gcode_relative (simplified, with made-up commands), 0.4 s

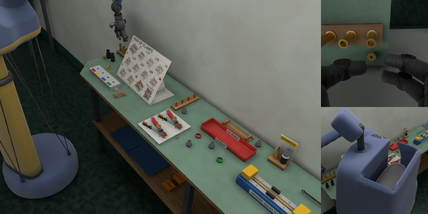R 800 -255 110, 12 -6 -99, 43 90 -1, 22, tips 0 -23 159, 15 21 161, -15 22 160. Base. Camera -876 -1595 1163, 67 40 -63, 52 -85 2

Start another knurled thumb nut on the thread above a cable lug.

G91 G1 X16.4 Y-17.7 Z-36.1 A-0.7 B-2.0 C0.0 S22.1
